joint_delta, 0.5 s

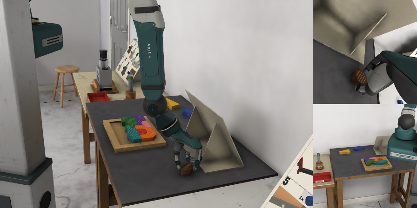R joints 87 79 96 -32 -8, 97 -526 26, -8 -2 -100, 15 -99 1, 19, tips 16 23 125, 15 70 125, 7 43 69. Torso joints 909. Base. Camera -734 -574 557, 92 18 -36, 20 -98 4

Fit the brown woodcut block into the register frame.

R491466546487500485t500509498i501492499m500501497 B500500500
